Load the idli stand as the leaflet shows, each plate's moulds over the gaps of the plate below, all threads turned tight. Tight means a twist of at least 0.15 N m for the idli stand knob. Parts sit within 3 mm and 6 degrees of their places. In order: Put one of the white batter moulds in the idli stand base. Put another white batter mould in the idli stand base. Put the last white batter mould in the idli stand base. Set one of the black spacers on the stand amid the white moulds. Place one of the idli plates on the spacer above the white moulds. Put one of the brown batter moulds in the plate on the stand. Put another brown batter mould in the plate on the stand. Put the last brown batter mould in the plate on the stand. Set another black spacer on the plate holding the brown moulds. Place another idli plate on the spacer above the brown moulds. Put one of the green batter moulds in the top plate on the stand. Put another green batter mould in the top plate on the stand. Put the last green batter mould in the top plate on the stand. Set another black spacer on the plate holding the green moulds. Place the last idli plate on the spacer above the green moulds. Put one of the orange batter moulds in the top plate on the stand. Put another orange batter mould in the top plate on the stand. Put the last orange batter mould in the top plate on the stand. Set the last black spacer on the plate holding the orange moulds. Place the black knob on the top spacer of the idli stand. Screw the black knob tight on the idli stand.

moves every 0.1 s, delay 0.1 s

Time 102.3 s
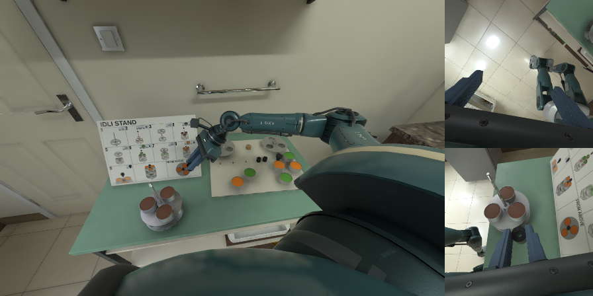C542 R472601340433571477467500594022e579556334 L384527224500600500583500556110e415488157 E466541

R463482470500491500500e460497514
R471486476500492500500
R481491485500495500500
R491496493
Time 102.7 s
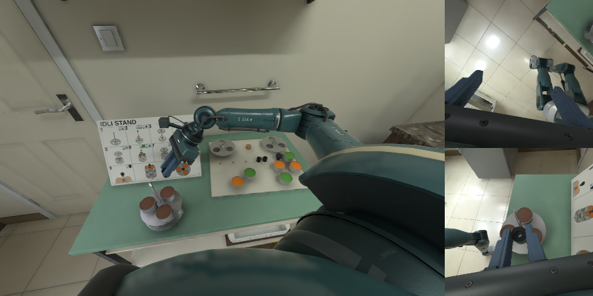C542 R454592326438571467453500588022e564555340 L384527224500600500583500556110e415488157 E466541

R497498498
hold
hold
R497500498
R492501495
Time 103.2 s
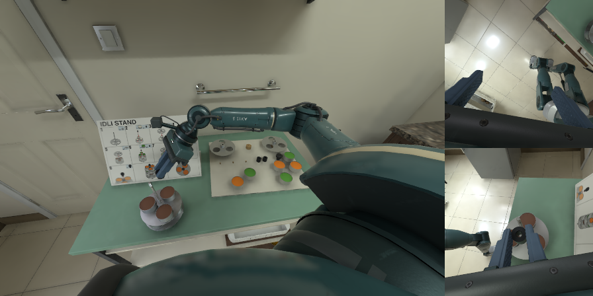C542 R452591324438571466452500588022e561555341 L384526224500600500583500556110e415488157 E466541

R485501492
R481502490
R483503491
R489503494
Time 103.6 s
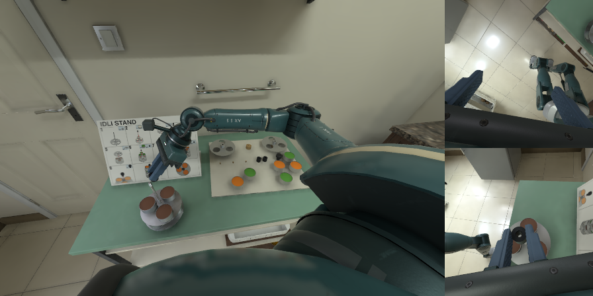C542 R447592321438571466452500587022e555556341 L384526224500600500583500556110e415488157 E466541

hold
R499501500
hold
R500500500
